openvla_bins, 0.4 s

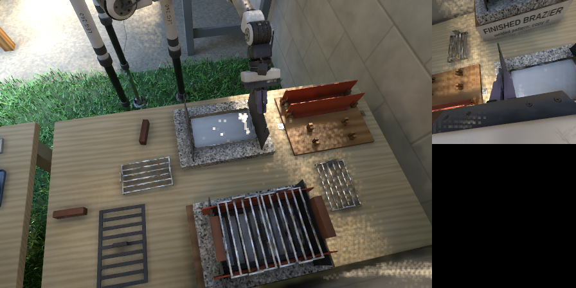R 146 -111 818, 11 92 37, -98 16 -10, 3. Base. Camera 824, 3 -43 -90

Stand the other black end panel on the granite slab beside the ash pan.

127 131 134 130 129 127 0 128 128 128
